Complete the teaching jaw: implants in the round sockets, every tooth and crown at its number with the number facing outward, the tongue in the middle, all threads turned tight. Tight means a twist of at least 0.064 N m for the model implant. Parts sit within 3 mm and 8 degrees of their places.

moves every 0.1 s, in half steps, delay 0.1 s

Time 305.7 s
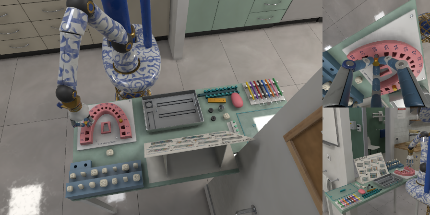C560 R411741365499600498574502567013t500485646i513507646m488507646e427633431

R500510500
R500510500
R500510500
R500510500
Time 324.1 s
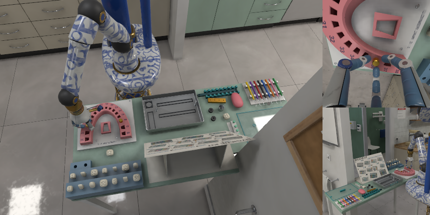C560 R411747365499600499502499400029t500477647i519511647m481511646e438634424

R501500502500386500500
R500500500500384500500
R500498500500384500500
R500498500500386500500
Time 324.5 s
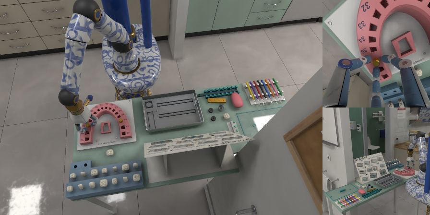C560 R411747365499600499578500438029t500477647i519511647m481511646e433634426

R500500500500384500500
R500500500500384500500
R498500501501384502500
R500500500501386502500
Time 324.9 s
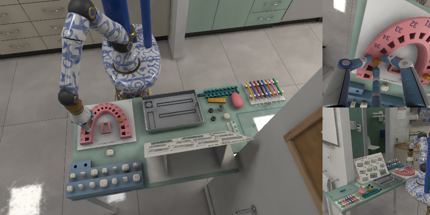C560 R411747365499600499598501522029t500477647i519511647m481511646e428634428

R500500500500392500500
R500498500500434500500
R500498500500478500500
R500500500
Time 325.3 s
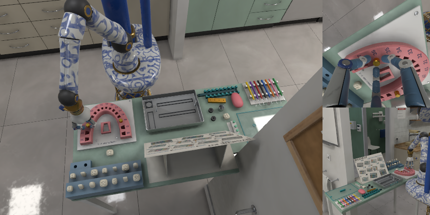C560 R411746365499600499574501567029t500477647i519511647m481511646e425635429

hold
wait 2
Rt500505500i495497500m504498500
R500500500500502500500
R500500500500504500500t500505500m504498500
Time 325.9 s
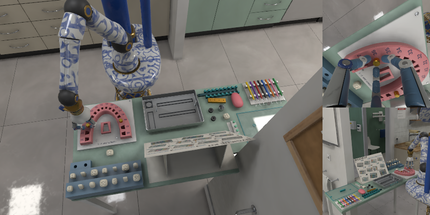C560 R411747365499600499574501567025t500480647i518510647m482510647e425635429

R500498500500510500500t500505500i495497500m504498500
R500498500500532500500t500505500i495497500m504498500
R502500499500556500500t500505500i495497500m504497500
R502500499500584500500t500501499i497499498m502499499
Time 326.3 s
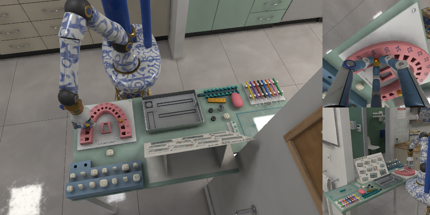C560 R411746365499600499585501552015t500485647i514507648m486509647e427634428

R502500499500604500500t500507496i489495494m508494495
R502500499500614500500t500513493i482491489m515490490
R500500500500614500500t500516491i478489486m519488487
R500500500498614501500m518489488
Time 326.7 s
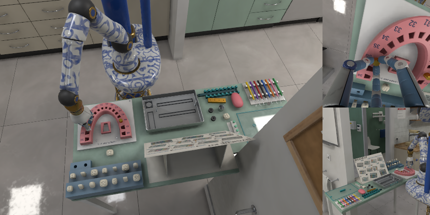C560 R411747365499600500597501476013t500486646i513506647m488507646e432634426

R502498499498616501500
R502498499499616498500i479491487
R500498500499616498500
R500498500500614500500
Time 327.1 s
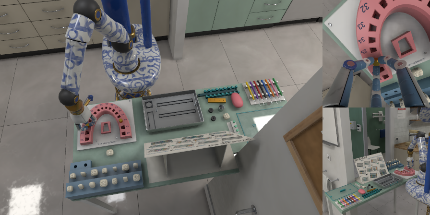C560 R411747365499600499542499409012t500486646i513506646m488507646e436634425

R502498499500614500500
R500498500500616500500
R500498500500614500500
R500496500500616500500
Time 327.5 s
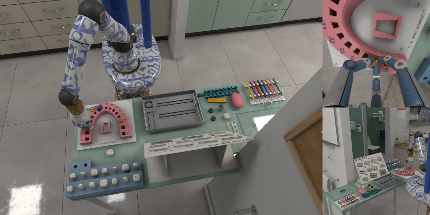C560 R411747365499600499457499410012t500486646i512506646m488507646e441634423

R500496500500616500500
R500496500500616500500
R500496500498616501500
R500496500498616501500
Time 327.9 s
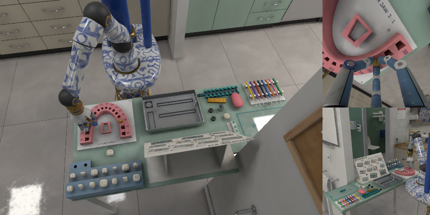C560 R411747365499600500403499476012t500486646i513505646m488508646e446635420

R500496500500616500500i477493487m516487489
R499496498500616500500m515485489
R500496500500616500500i476497487m513482489
R501496502500616500500i477499488m512479488
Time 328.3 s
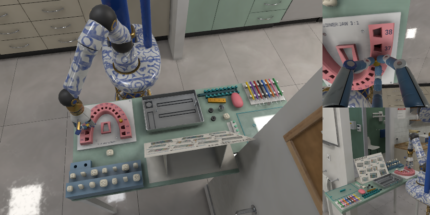C560 R411747365499600500420500560012t500487645i513501646m491513646e452637417

R501496502500614500500i476502488m511477488
R502496504500614500500i477505489m509474488
R505496504500608500500t501514493i478507490m507472488
R506496504500568500500t501514493i480510492m506471488
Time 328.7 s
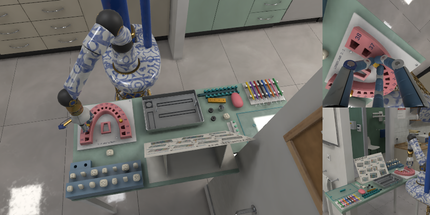C560 R410747365499600499495501600009t500488645i509497643m495515645e458639414

Rt501514492i482511493
R509498500502504499500
hold
Rt501514492i483508493
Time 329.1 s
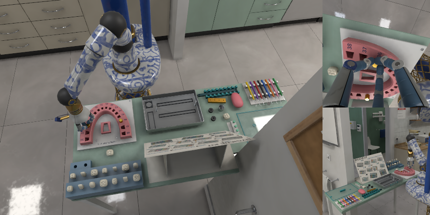C560 R410746366499600499516501599006t500489645i507501643m496513644e459639414

R502500499500500500500t501509496i491504497m501478493
Rt501504499i499503501m498484497
Rt500499501i502498501m498492499
Rt500500501m499491499
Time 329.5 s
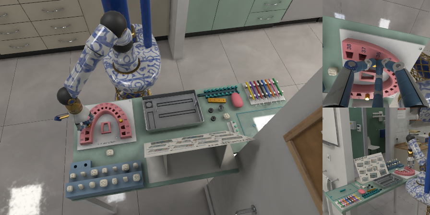C560 R409746366498600499516501599004t500490644i504504643m494513645e459639414

R500500500500500500500t500501500i500498500
hold
Rm500491498
Rt500502499
R500500500500500500500
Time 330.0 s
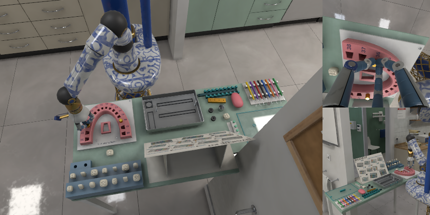C560 R409746366498600499517501599004t500490645i505503644m494512645e459639415

hold
Rt500503499i498499499m502491497
Rt500504498i497498498m503490496
Rt500505498i496497498m504489496
R503502496500496500500t500504498i497498498m504491496
R510506493499492498500t500497501i504502501m498494499
